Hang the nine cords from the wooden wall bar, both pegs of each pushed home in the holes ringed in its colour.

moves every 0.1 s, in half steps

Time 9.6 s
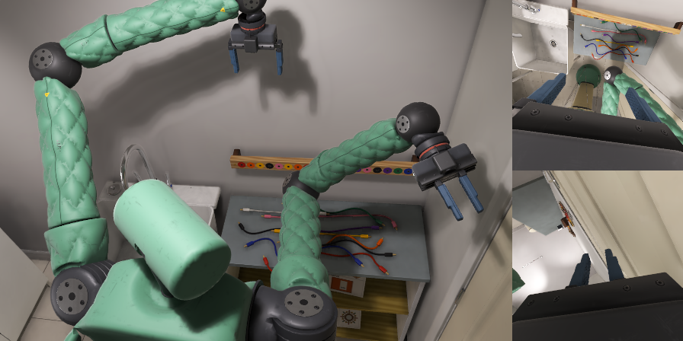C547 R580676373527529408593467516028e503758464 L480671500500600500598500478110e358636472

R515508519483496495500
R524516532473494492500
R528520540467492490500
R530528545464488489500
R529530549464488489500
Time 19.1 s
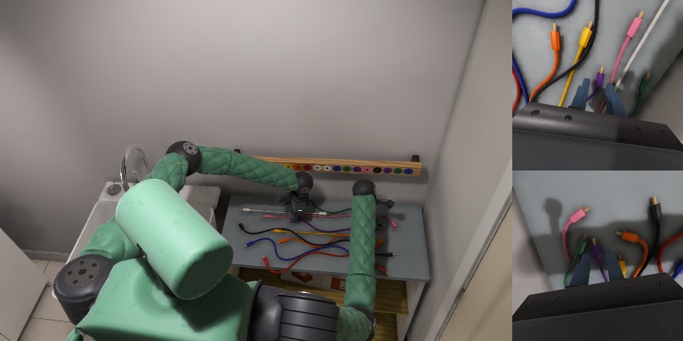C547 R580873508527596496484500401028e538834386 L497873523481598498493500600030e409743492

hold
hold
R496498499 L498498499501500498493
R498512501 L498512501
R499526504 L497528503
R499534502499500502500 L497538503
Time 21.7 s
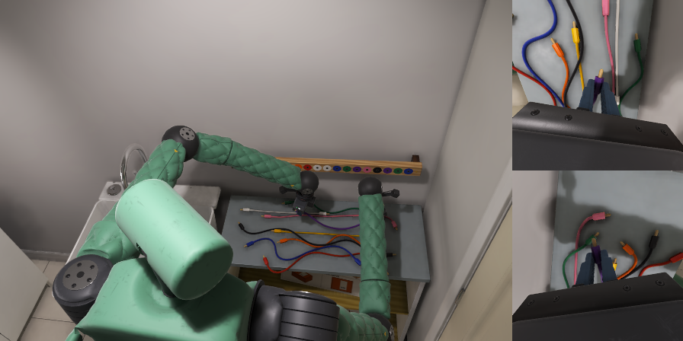C547 R581861508524596512528505404014e551831378 L504858518487598512542495591014e411727494

R508440488502466501500 L551444482502538499500
R508440488502466501500 L551444484503538497500
R505440489503466503500 L553442483501540496500
R506440487503468503500e545478495 L557442484501540496500
R506440487503468503500e545476497 L559444485503538497500
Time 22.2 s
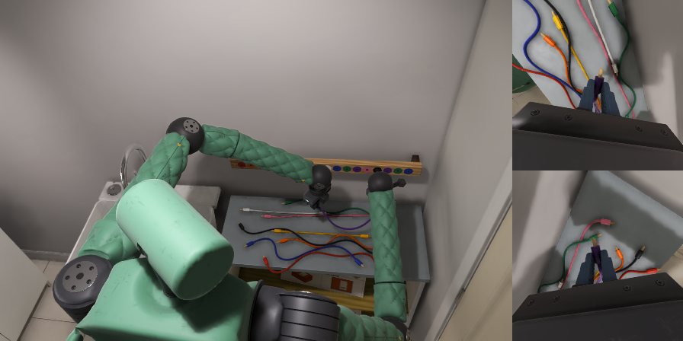C547 R583845505517596521558508419014e561827372 L521842514495598517573492567014e417719493

R508440488504466501500 L557446484503538497500
R507440490503466503500 L559444485503538497500
R507438492501468502500 L560444489501538496500
R507438498501468502500 L559448493501538496500
R505440504501466502500 L562446496501540496500
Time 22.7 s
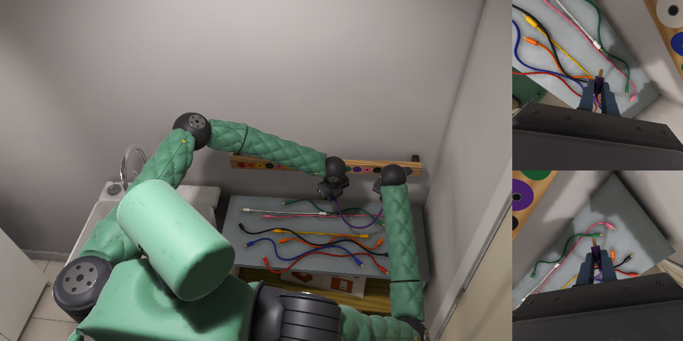C547 R586830504507596527579511440014e572821370 L537829511504598519592488538014e423713491

R507442512501466502500 L565448501501540496500
R508444523501468502500 L566448510501538496500
R507456533501468502500 L561456525501538496500
R504464543503468503500 L558462535501538496500
R501478546503468503500 L542476540501536496500
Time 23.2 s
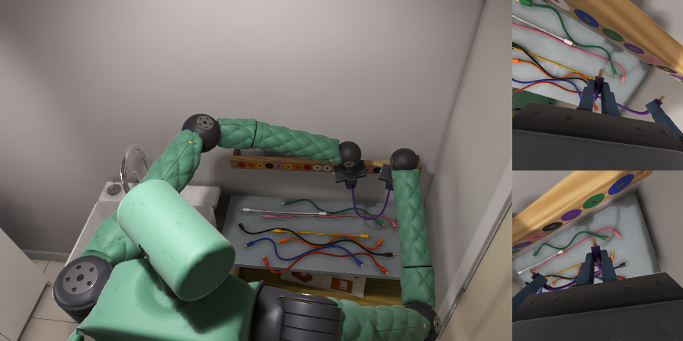C547 R588818511496596529593514467014e579813378 L554818516513598517599486503014e430714488

R498486541501470502500 L528488538501532496500
R494492527501478502500 L517494528501522496500
R491492516502488501500 L510496514501512498500
R492494506500494500500 L504498501
R496494501 L501496498502502501500
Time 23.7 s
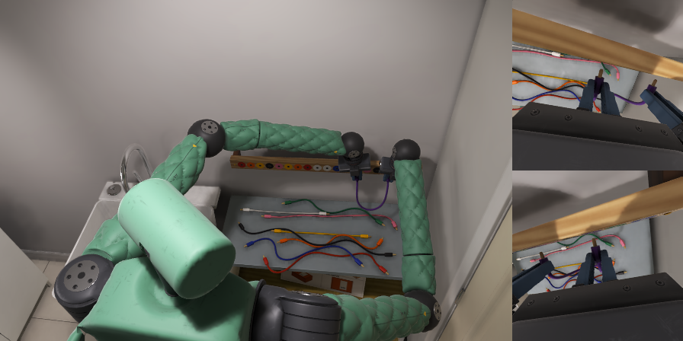C547 R588817518490595528597515484014e580809384 L560817523518597514598484486014e433718487

R498494499
L498496499
hold
hold
hold
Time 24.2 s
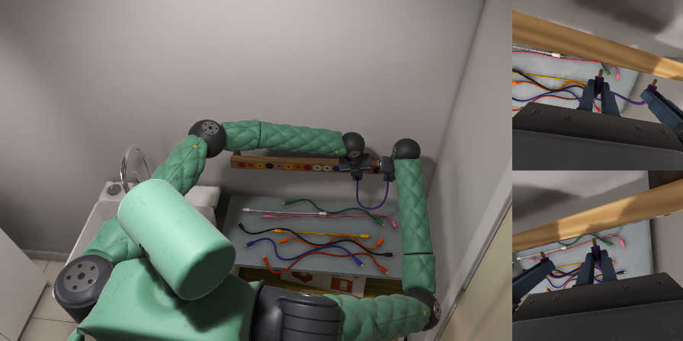C547 R588817519489595528597516484014e580809385 L560817523518597515598484485014e433718487

hold
hold
hold
hold
hold
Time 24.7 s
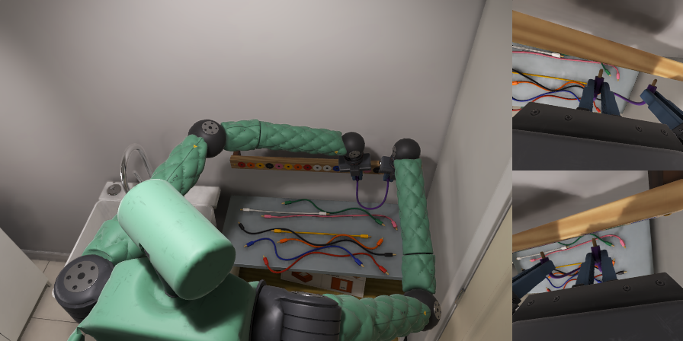C547 R588817518489595528597516484014e580809385 L560817523518597515598484485014e433718487

R498496506502498499500 L498496508500502500500
R502496513 L497494518
R502496521 L499494525501502498500
R503496526 L502496528
R500496527502500501500 L500496527
